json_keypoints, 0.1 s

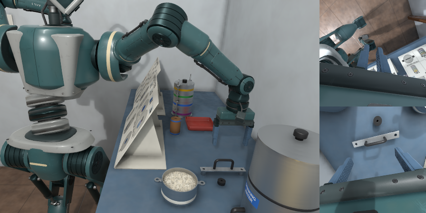R -49 -646 134, 1 0 -100, -18 98 0, 99. L 281 110 321, -1 0 -100, 80 -59 -1, 18. Base. Camera -739 -478 521, 92 11 -38, 14 -99 5
{"right": {"points": [-49.3, -645.7, 253.9, -37.9, -704.4, 134.2, -59.1, -587.7, 133.7]}, "left": {"points": [281.9, 109.4, 441.0, 296.3, 98.5, 320.9, 265.9, 121.0, 321.1]}, "base": [0.0, 0.0, 0.000]}

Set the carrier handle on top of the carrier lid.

{"right": {"points": [-61.9, -641.8, 241.7, -50.9, -700.6, 122.0, -70.5, -583.6, 121.5]}, "left": {"points": [281.8, 109.5, 441.0, 296.3, 98.7, 320.8, 265.9, 121.1, 321.1]}, "base": [0.1, 0.0, 0.000]}
